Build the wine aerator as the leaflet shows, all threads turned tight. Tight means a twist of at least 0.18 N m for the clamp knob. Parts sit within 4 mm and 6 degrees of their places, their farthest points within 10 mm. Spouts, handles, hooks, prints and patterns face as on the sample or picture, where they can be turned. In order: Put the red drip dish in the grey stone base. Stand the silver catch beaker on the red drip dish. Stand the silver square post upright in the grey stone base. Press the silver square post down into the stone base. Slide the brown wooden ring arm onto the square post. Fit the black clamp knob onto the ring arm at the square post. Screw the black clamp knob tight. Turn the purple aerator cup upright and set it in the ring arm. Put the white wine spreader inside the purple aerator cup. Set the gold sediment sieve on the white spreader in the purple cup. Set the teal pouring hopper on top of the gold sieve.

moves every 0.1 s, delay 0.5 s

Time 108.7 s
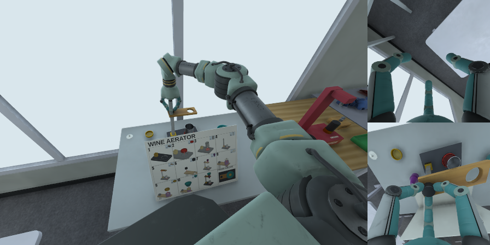C545 R483619395500600499578500438022t500481644i516509644m484509644e537554348 L334603267500600501493501400081t500548646i542476647m458475647e360560202 E471544

R502498499500566500500
R501498499500566500500
R501498499500567500500
R501498498500567500500
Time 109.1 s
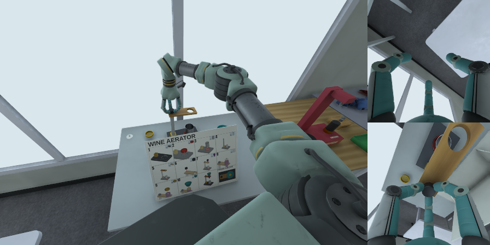C545 R483619395500600500507500400022t500481644i516509644m484509644e537556348 L334603267500600501493501400081t500548646i542476647m458475647e360560202 E471544

R502498498500567500500
R502498498500566500500
R502498499500567500500
R501498499500567500500
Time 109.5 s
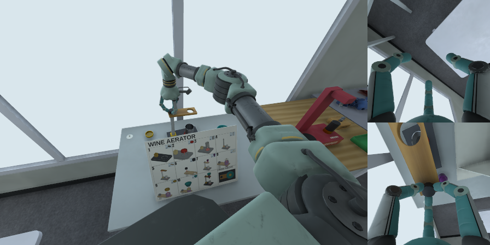C545 R483619395500600500432500427022t500481644i516509644m484509644e537560348 L334604267500600501493501400081t500548646i542476647m458475647e360560202 E471544

R501498499500563500500
R502498498500544500500
R502498498
hold
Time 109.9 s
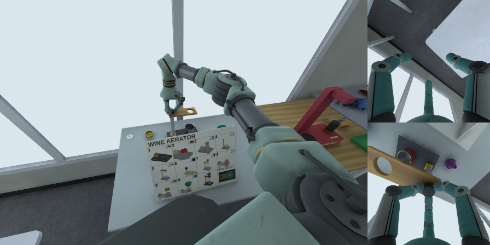C545 R483619395500600500400500501022t500481644i516509644m484509644e537562348 L334604267500600501493501400081t500548646i542476647m458475647e360560202 E471544

hold
Ri468480474m533482473
Rt500520489i475484482m527485481
R502498499500501500500t500507497i491494495m510494495
